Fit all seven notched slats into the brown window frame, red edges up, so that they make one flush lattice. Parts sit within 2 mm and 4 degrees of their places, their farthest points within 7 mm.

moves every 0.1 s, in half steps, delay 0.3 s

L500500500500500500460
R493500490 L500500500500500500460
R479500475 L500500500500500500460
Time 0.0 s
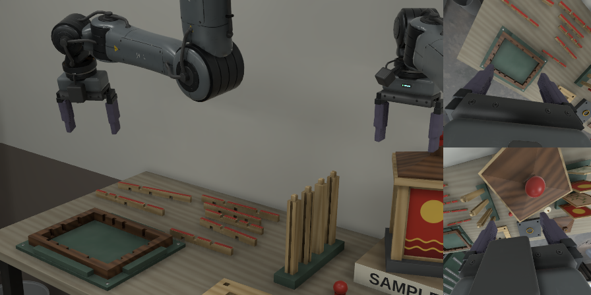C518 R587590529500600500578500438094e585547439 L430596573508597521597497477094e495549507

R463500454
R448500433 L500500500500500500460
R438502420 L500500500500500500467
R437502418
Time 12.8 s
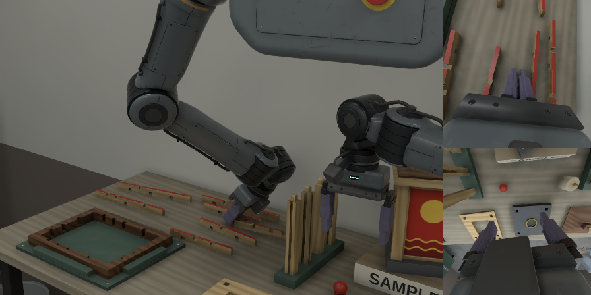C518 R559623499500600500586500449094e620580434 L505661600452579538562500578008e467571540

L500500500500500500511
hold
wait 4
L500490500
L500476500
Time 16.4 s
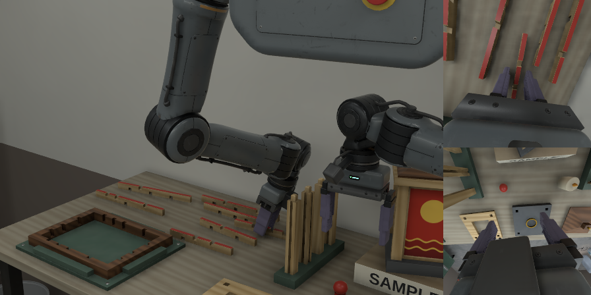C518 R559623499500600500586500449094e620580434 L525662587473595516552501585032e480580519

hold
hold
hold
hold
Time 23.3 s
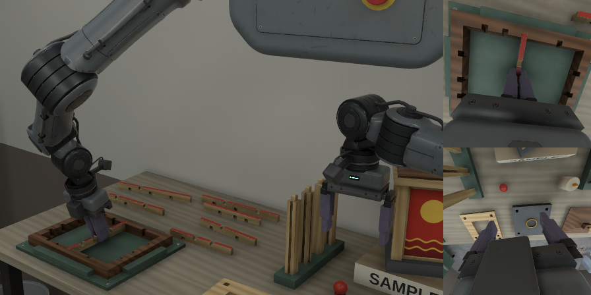C518 R559623499500600500586500449094e620580434 L431659571519595524580500439008e435551495

hold
hold
L500490500
L500476498
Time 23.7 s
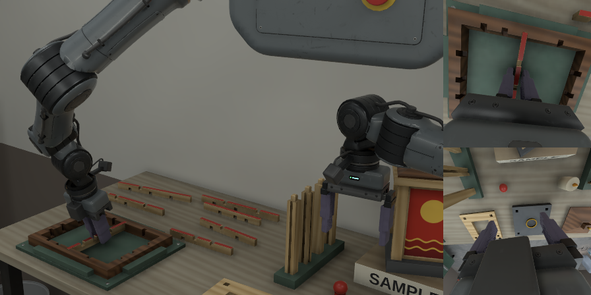C518 R559623499500600500586500449094e620580434 L432660571519595524580500439019e435551496

L500460500500494500500
L501450506500486498500
L502452513502476498500
L504458521502470498500
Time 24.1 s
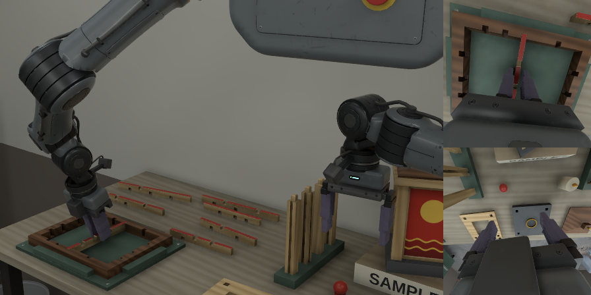C518 R559623499500600500586500449094e620580434 L432657571519595524580500439019e434549494

L508470530502466498500
L511482539502464498500e521526496
L514490542502466498513e526532503
L514496543504466499500
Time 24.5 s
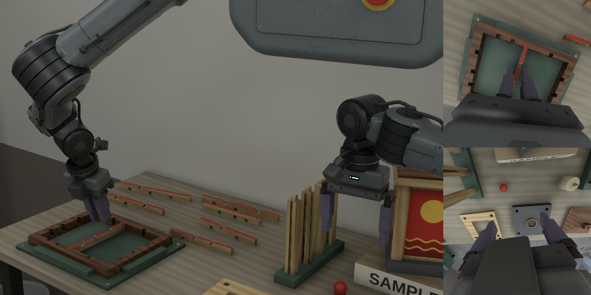C518 R559623499500600500586500449094e620580434 L432647574515595528589500454019e434547489

L512500545504464501500
L512502543502466500500
L512500543502466500500
L510498543504464501500
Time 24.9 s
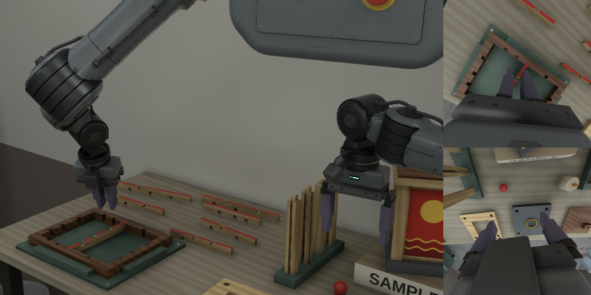C518 R559623499500600500586500449094e620580434 L435644583508594534598499479019e439553490

L512500541504466501500
L512502541504466501500e532532523
L512502543502464500500e534532525
L512502541502464500500e531528529
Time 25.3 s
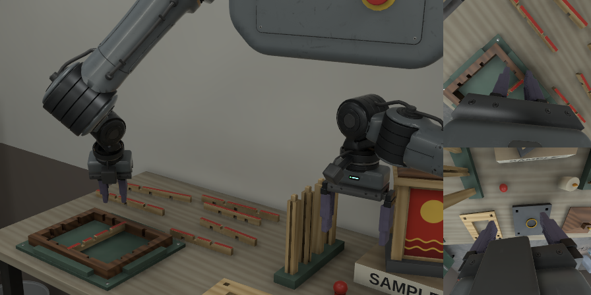C518 R559623499500600500586500449094e620580434 L437644593498593536600500507032e444560494

L510500541504466503500e527526528
L511502539504466503500e527522530
L513502539502464502500
L512502541502466502500
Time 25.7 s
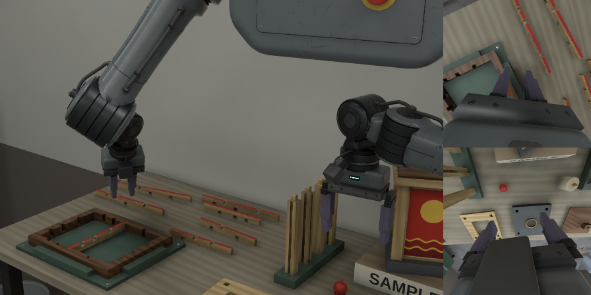C518 R559623499500600500586500449094e620580434 L440644602487592536594500534032e451566500

L510504543504466503500
L510504541504464503500
L511504537502466502500
L511504537502468502500
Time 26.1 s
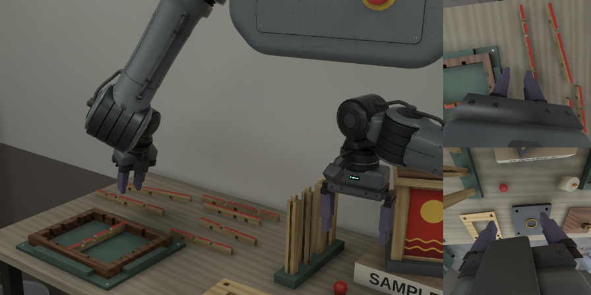C518 R559623499500600500586500449094e620580434 L443645611477591533582500558032e456571507

L510504533502474502500
L508502524502480502500
L505502515502488502500
hold
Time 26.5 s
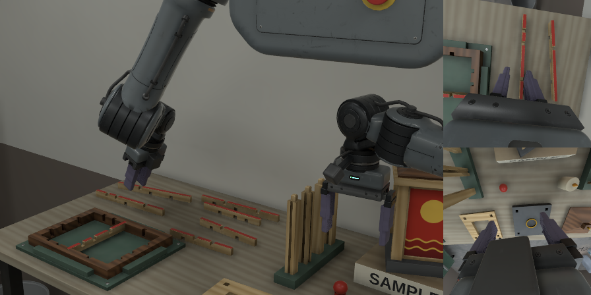C518 R559623499500600500586500449094e620580434 L445646620467590527564500577032e460572518

L500500500
hold
hold
hold
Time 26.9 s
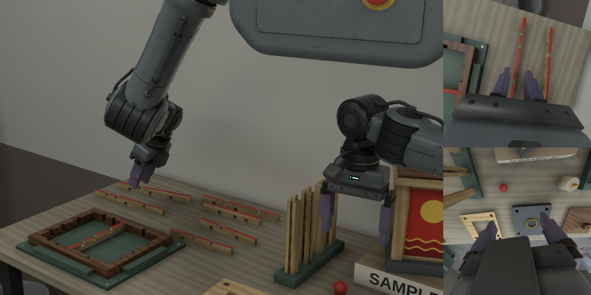C518 R559623499500600500586500449094e620580434 L446647624463590524555500583032e461572524

L493518505
L486538509
L483552513e511500529
L483558513
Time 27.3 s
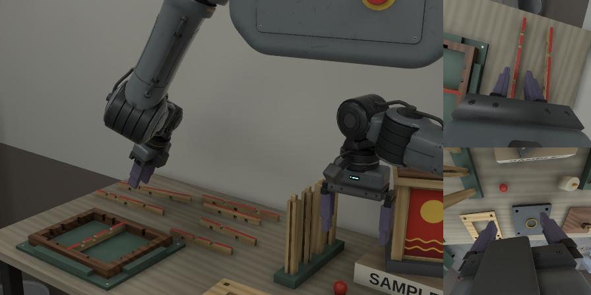C518 R559623499500600500586500449094e620580434 L446647624463590524556500583032e461572523

L491548506
L495530503
L498516502
hold
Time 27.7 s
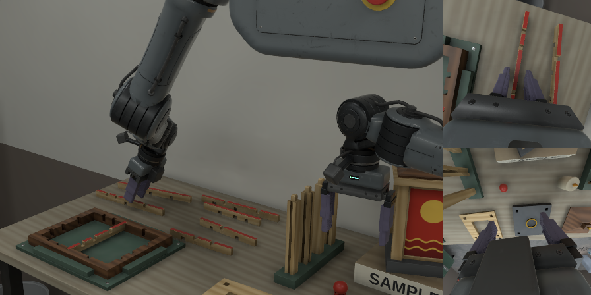C518 R559623499500600500586500449094e620580434 L442659626463590524556501583032e463572530

hold
L500500500500500500468
L500500500
hold
hold
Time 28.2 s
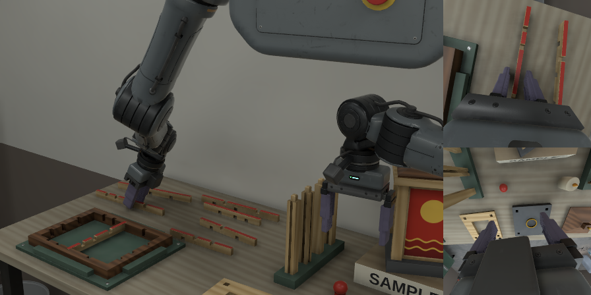C518 R559623499500600500586500449094e620580434 L442662626463590524556500583032e464572532

hold
hold
hold
hold
hold
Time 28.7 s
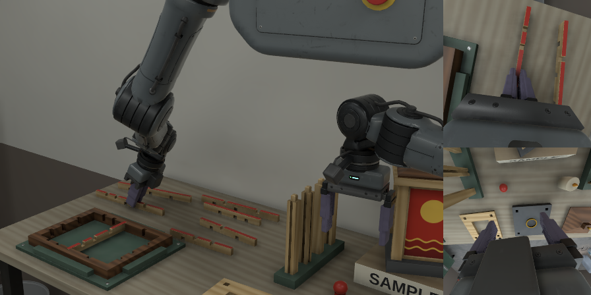C518 R559623499500600500586500449094e620580434 L442662626463590524556500583008e464572532

hold
L500480500
L500458498
L495440483
L491434464500502500500
L486454434
